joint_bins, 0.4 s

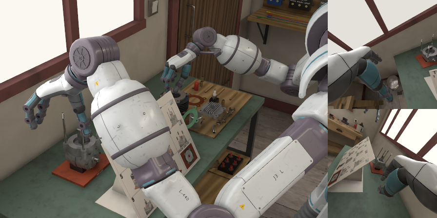R joints 23 42 -3 114 78 -70 -29, 600 -259 224, 14 27 -95, 59 75 30, 9, tips 21 38 153, 24 79 154, 9 54 92. L joints 57 49 -11 107 50 -100 20, 691 419 439, 0 0 -100, -100 0 0, 119, tips 21 14 152, 30 -130 154, 6 -130 154. Torso joints 549. Base. Camera 178 1207 1038, 25 -82 -51, -95 -31 3

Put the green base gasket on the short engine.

65 92 190 149 134 146 95 16 128 131 128 128 126 128 128 129 128 128 128 128 128 128 128 128 255 128 128 128 128 128 128 128 128 128 128 128 128 128
